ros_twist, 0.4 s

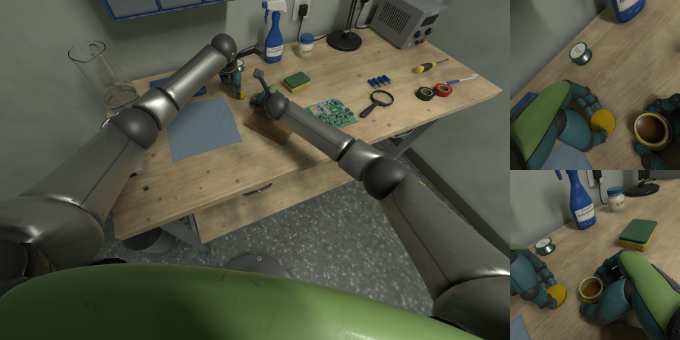R 723 96 14, 37 64 -67, 87 -49 1, 29, tips 17 15 125, 16 72 125, 6 45 63, -10 43 55, -22 42 50. L 743 178 18, -10 -15 -98, -93 -33 14, 31, tips 15 -23 124, 24 -69 125, 6 -67 125, -10 -43 56, -22 -42 51. Camera 115 10 534, 49 8 -87, 16 -99 0

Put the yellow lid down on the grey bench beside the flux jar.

right_twist: {linear: {x: 0.000, y: 0.000, z: 0.000}, angular: {x: 0.00, y: 0.00, z: 0.00}}
right_gripper: {position: 0.035}
right_thumb: {thumb_x: 0.001, thumb_y: -0.013, thumb_z: 0.000}
right_index: {index_x: 0.001, index_y: 0.016, index_z: 0.001}
right_middle: {middle_x: 0.000, middle_y: 0.000, middle_z: 0.002}
right_ring: {ring_x: 0.000, ring_y: 0.000, ring_z: 0.000}
right_little: {little_x: 0.000, little_y: 0.000, little_z: 0.000}
left_twist: {linear: {x: 0.000, y: 0.000, z: 0.003}, angular: {x: 0.00, y: 0.00, z: 0.00}}
left_gripper: {position: 0.040}
left_thumb: {thumb_x: 0.000, thumb_y: 0.014, thumb_z: 0.000}
left_index: {index_x: 0.000, index_y: -0.013, index_z: 0.000}
left_middle: {middle_x: 0.000, middle_y: -0.013, middle_z: 0.000}
left_ring: {ring_x: 0.000, ring_y: 0.000, ring_z: 0.000}
left_little: {little_x: 0.000, little_y: 0.000, little_z: 0.000}
